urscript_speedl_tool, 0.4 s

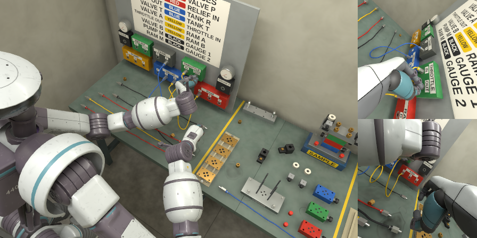R 95 1131 710, 19 94 30, 50 -35 79, 19, tips 24 31 134, 26 85 135, 9 55 92. L 99 1046 1026, 63 22 74, 74 -46 -50, 0, tips 20 -53 152, 34 -61 153, 7 -63 151. Base. Camera 2067, 1 80 59, 100 -2 0

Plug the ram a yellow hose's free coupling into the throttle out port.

speedl(in_tool([0.000, 0.000, 0.000, 0.00, 0.00, 0.00]), a=5) # right
rq_move(215) # right
set_thumb([0.000, 0.000, 0.000]) # right
set_index([0.000, 0.000, 0.000]) # right
set_middle([0.000, 0.000, 0.000]) # right
speedl(in_tool([-0.004, 0.003, 0.004, 0.08, 0.00, 0.31]), a=5) # left
rq_move(255) # left
set_thumb([0.000, 0.000, 0.000]) # left
set_index([0.002, -0.002, 0.002]) # left
set_middle([-0.001, -0.004, 0.002]) # left
set_base([0.000, 0.000, 0.000])
